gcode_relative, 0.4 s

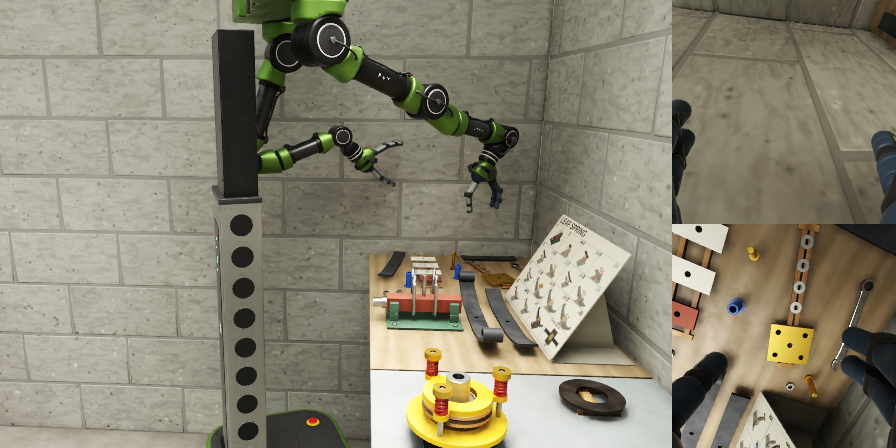R 686 -59 1087, 7 8 -99, 99 14 8, 84, tips 0 -51 146, 12 50 147, -12 50 147. L 487 220 1201, 99 0 -14, -14 0 -99, 126, tips 0 75 145, 12 -74 147, -12 -74 147. Base. Camera -294 -1599 1435, 29 93 -23, 96 -29 1

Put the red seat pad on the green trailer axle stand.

T1 G91 G1 X0.1 Y33.4 Z-39.4 A5.8 B-10.7 C22.7 S83.9
